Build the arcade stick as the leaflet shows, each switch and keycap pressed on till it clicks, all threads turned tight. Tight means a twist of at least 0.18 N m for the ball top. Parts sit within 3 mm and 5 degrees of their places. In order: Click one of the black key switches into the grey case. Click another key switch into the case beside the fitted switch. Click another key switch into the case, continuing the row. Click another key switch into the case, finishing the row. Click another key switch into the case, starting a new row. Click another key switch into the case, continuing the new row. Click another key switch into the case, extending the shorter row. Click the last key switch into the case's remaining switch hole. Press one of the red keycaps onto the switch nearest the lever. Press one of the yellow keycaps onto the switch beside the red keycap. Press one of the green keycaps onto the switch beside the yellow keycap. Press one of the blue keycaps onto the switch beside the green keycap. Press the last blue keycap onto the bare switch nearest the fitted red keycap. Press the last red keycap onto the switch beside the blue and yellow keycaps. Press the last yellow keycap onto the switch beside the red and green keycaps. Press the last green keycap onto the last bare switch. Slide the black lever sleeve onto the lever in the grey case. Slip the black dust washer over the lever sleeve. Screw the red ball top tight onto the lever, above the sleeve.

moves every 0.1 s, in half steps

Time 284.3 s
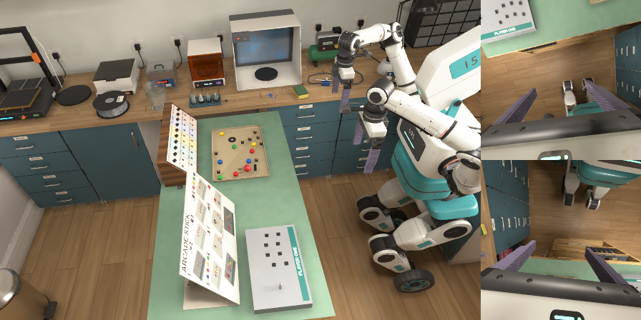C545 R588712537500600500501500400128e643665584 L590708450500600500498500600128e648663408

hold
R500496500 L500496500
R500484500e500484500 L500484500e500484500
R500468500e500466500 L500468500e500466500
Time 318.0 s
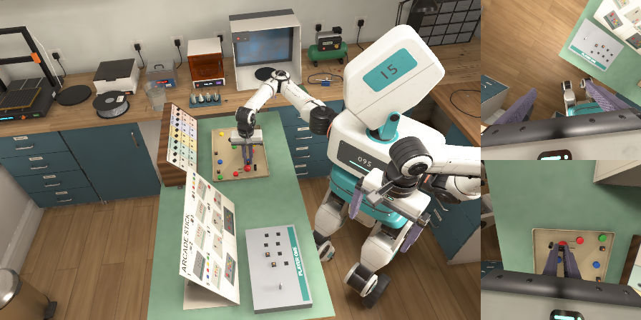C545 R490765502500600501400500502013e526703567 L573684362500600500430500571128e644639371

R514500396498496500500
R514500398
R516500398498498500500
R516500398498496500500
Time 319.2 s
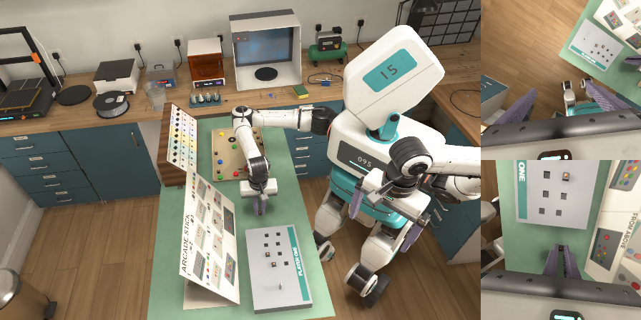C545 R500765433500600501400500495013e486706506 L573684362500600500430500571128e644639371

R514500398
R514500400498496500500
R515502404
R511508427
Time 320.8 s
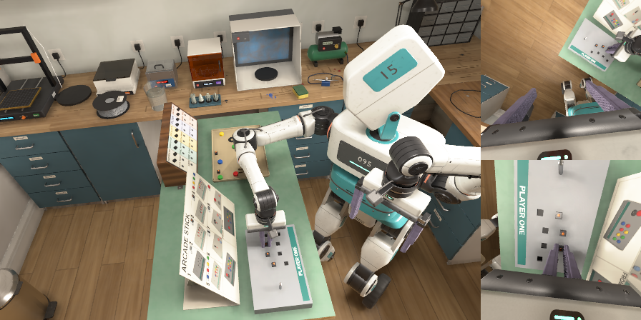C545 R504771405500600501400500492013e488708478 L573684362500600500430500571128e644639371

R496506502
R500508504
R504510504500500500500
R502516502
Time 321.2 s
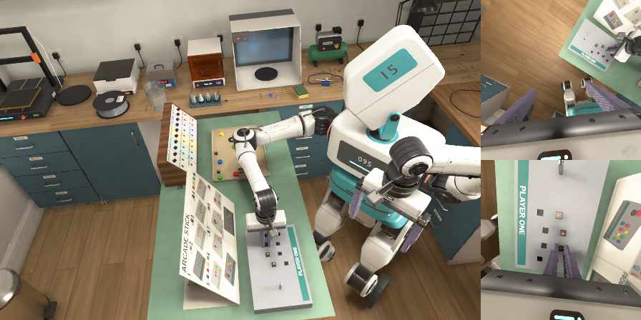C545 R504771405499600499400499491013e488709479 L573684362500600500430500571128e644639371

R500522500
R498510500
R500498500
R500494500
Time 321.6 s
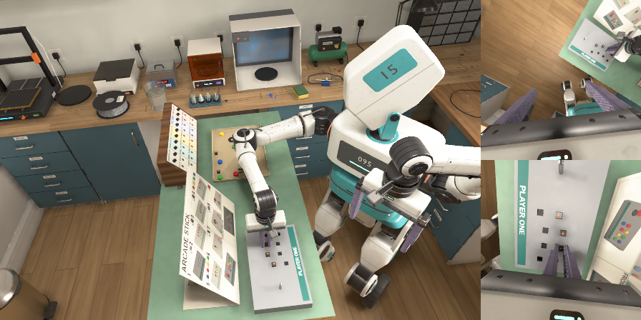C545 R504771405500600500400500491013e488709478 L573685362500600500430500571128e644639371

hold
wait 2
R500494500500500500510
hold
hold
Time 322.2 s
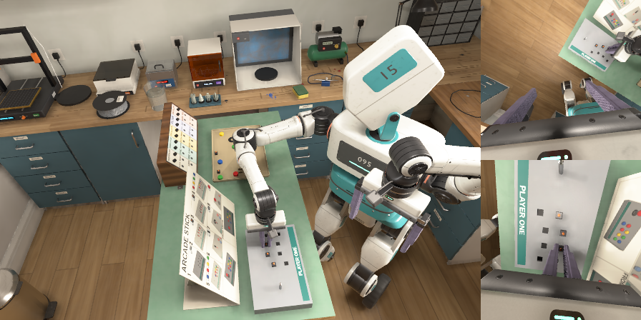C545 R504771405500600500400500491013e488709478 L572684362500600500430500571128e644639371

hold
hold
hold
R500498502
R499480506
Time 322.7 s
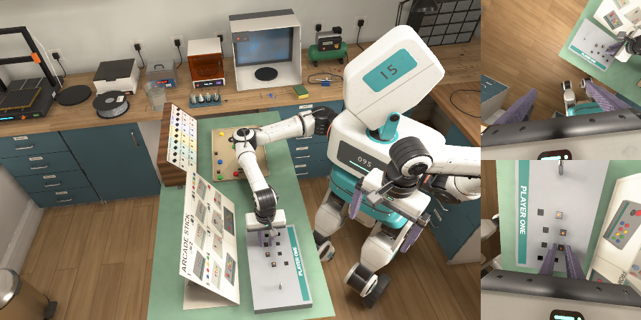C545 R504770405500600500400500491023e488708478 L573685362500600500430500571128e644639371

R495460515
R486454544e492470543
R475458573e487478570
R471472589e489488588
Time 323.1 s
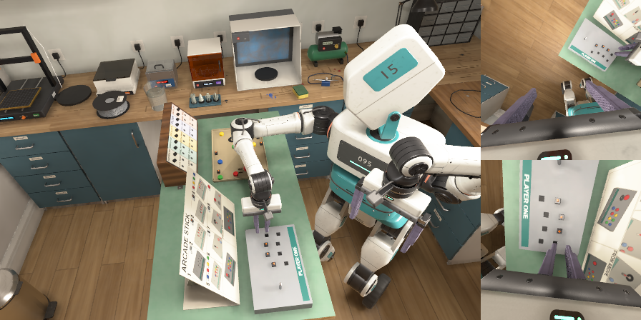C545 R500760417500600500400500491023e486703487 L573685362500600500430500571128e644639371

R467488596
R465494598
R465500598
R463500596
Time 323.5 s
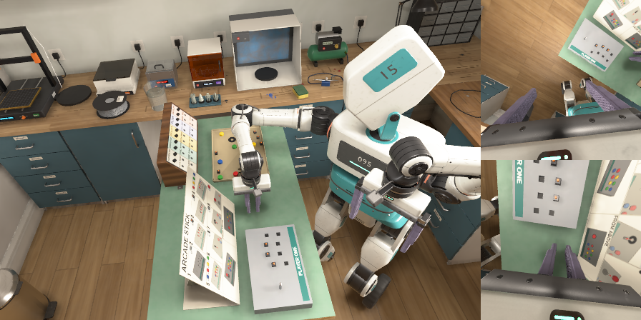C545 R492759438500600499400500491023e486704510 L573684362500600500430500571128e644639371

R461500596
R459500594
R457500593
R455502593502502500500
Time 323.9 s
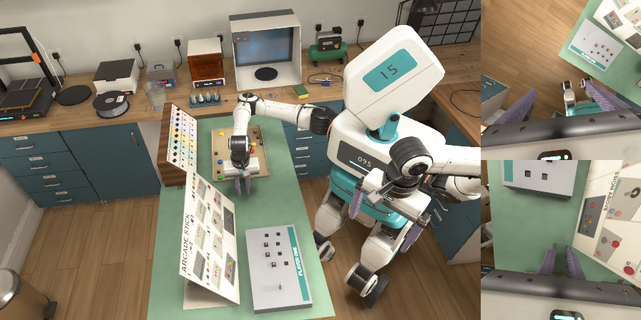C545 R483759459500600499400500491023e492704530 L573684362500600500430500571128e644639371

R453502593
R451500591
R449498590
R448500588
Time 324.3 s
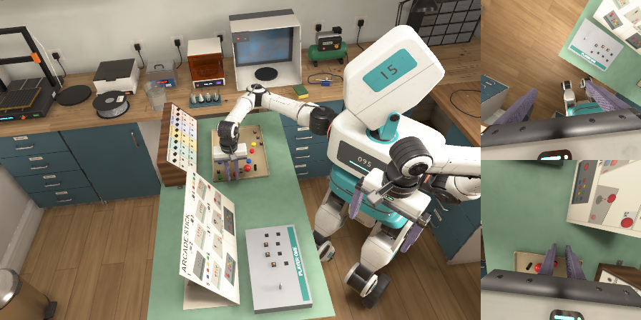C545 R472759479500600500400500492023e501705546 L573684362500600500430500571128e644639371

R446502586
R444504586
R444510586
R447528578
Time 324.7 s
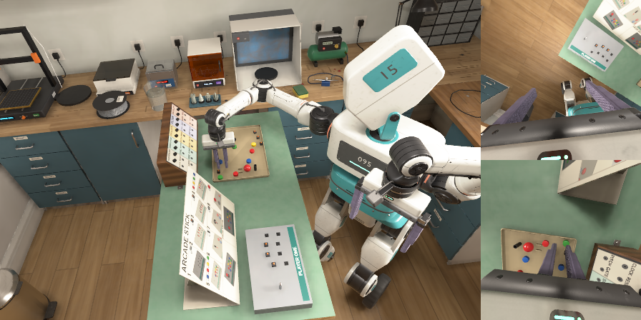C545 R460761498501600499400501492023e508704553 L573684362500600500430500571128e644639371

R454544567
R470550543
R486544519
R497526506
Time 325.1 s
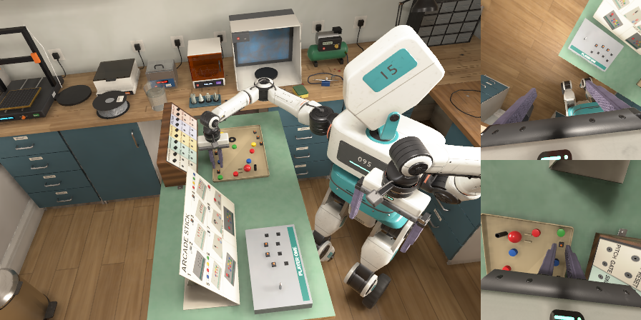C545 R454771506501600500400501492023e510704556 L573684362500600500430500571128e644639371

hold
hold
hold
R498516500
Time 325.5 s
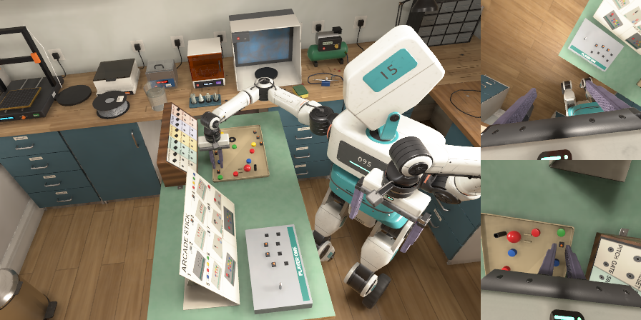C545 R454772506500600500400500492023e511704556 L573684362500600500430500571128e644639371

R498532500
R500538500
R500534502
R500518500
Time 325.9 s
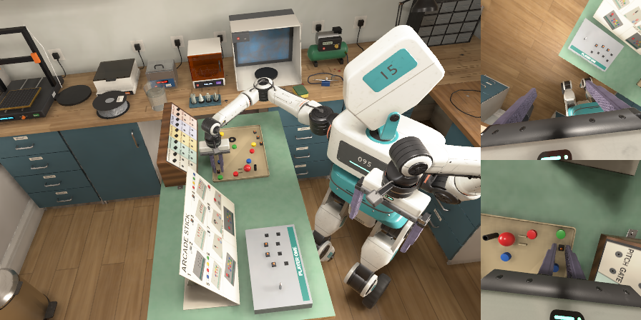C545 R454779506500600500400500492023e510704556 L573684362500600500430500571128e644639371

R500506500
hold
R500500500500500500477
hold
hold
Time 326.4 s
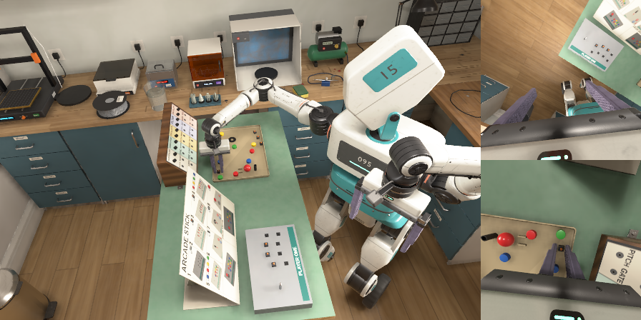C545 R454779506500600500400500492013e510704556 L573684362500600500430500571128e644639371

hold
R502496500
R502478498
R505456491
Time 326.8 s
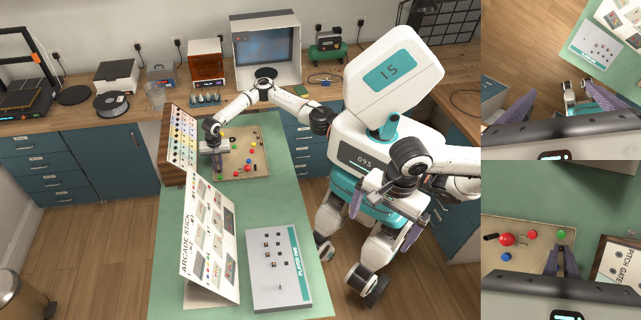C545 R454777506500600500400500492013e510704556 L573684362500600500430500571128e644639371

R521444472
R539444450
R551460431
R559480422
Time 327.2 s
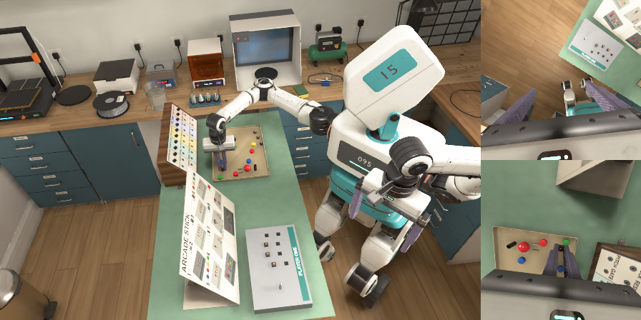C545 R462766496500600500400500492013e509704554 L573684362500600500430500571128e644639371

R562494417
R562498415
R558500414
R556502412e461500450 Le502500500
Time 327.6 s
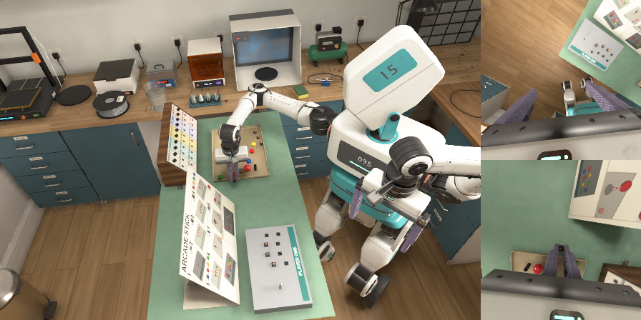C545 R474765480500600501400500492013e502706547 L573684362500600500430500571128e644639371

R553502410
R551498410
R551500410
R547500407
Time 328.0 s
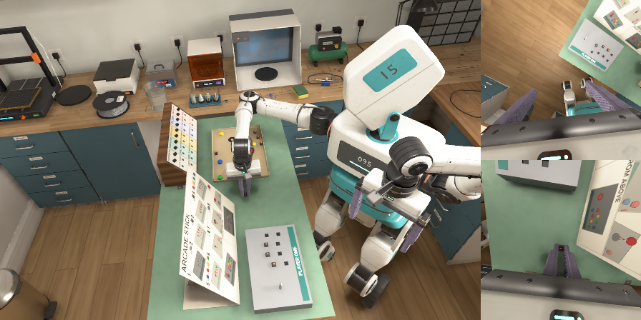C545 R487765457500600501400500492013e493706532 L573684362500600500430500571128e644639371

R545500405
R543500405e471496408
R541500406e479494406
R539500404498498500500e486498401
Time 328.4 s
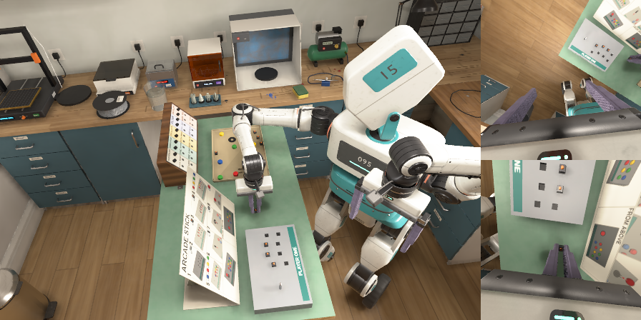C545 R496765437500600501400500492013e486705510 L573684362500600500430500571128e644639371

R537500406e492500402
R535500410e501498407
R527506429
R518514454
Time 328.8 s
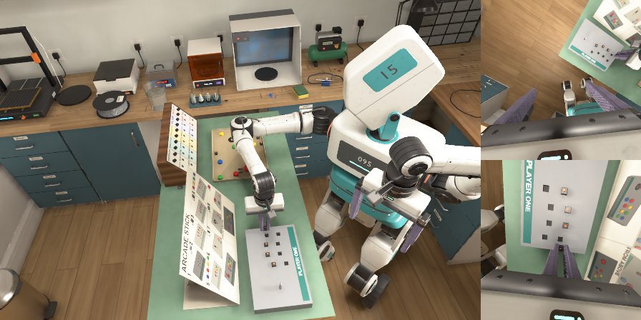C545 R504766418500600501400500491013e486705490 L573684362500600500430500571128e644639371

R506512479
hold
R500500500
hold
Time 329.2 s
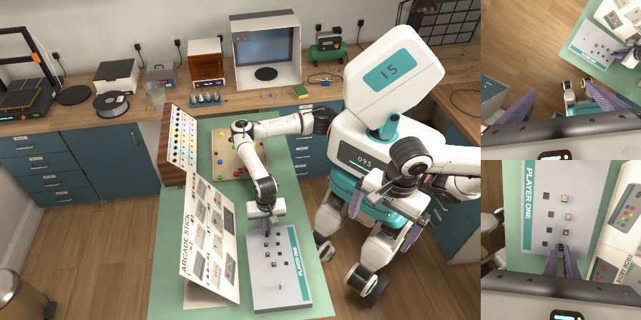C545 R505767415500600500400500491013e486706488 L573684362500600500430500571128e644639371

hold
R500508500
R500516502
R500518502
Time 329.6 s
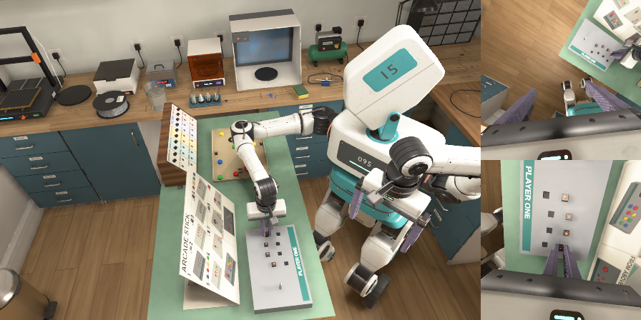C545 R505769415500600500400500491013e486707488 L573684362500600500430500571128e644639371

R500514500
R500508496
R499506494
R498506498
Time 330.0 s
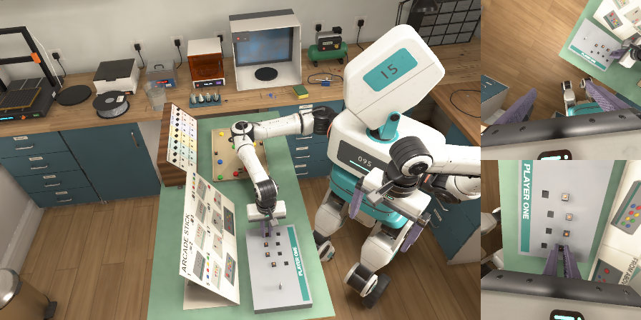C545 R505771415500600501400500491013e486708487 L573684362500600500430500571128e644639371

R496506502
R500508504
R504510504
R504518502
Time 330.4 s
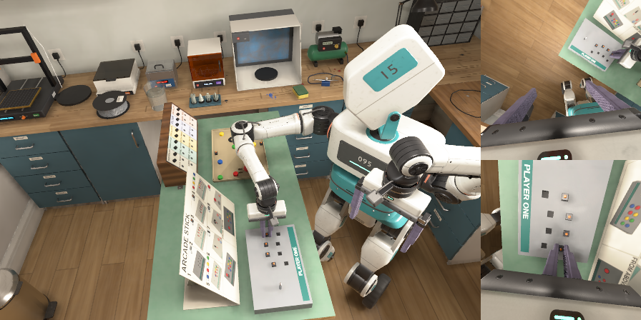C545 R505771415499600499400499492013e486708488 L573684362500600500430500571128e644639371

R502522500
R500510500
R500498500
R500496500
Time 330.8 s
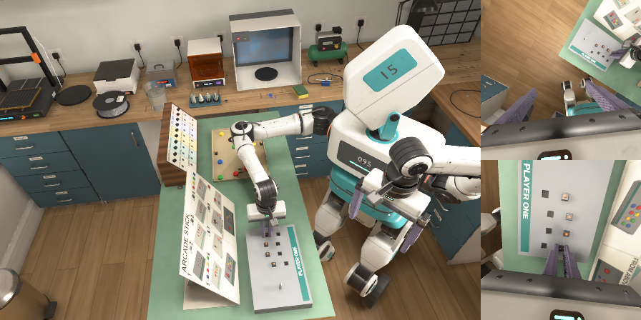C545 R505771415500600500400500491013e486708488 L572685362500600500430500571128e644639371

hold
hold
hold
R500494500500500500510
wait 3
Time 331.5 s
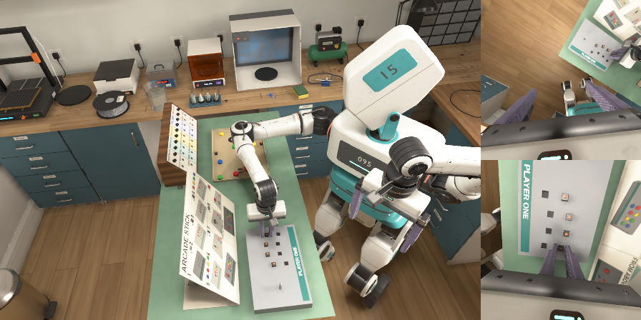C545 R505771415500600500400500491023e486707488 L573684362500600500430500571128e644639371

R500496502
R497480508500502500500
R492460519500506500505
R479452548500518500500
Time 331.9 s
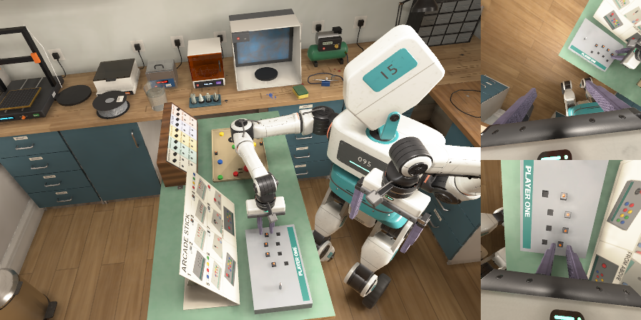C545 R504766417500600500400500494028e486705490 L573685362500600500430500571128e644639371

R467458578500528500500
R459474592500532500500
R456490599502534498500
R456498599502536498500
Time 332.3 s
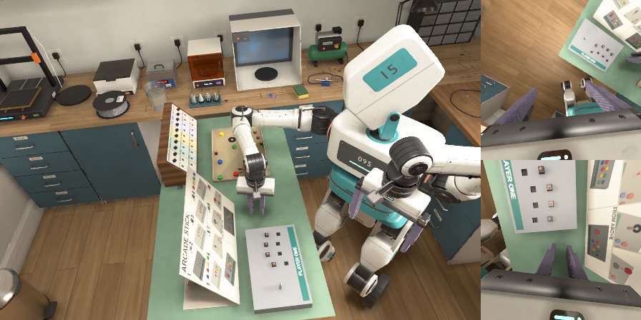C545 R495759436500600499401500517028e486704510 L573684362500600500430500571128e644639371

R456500601502536500500
R456500601502536500500
R456500601502536500500
R456500599502534500500
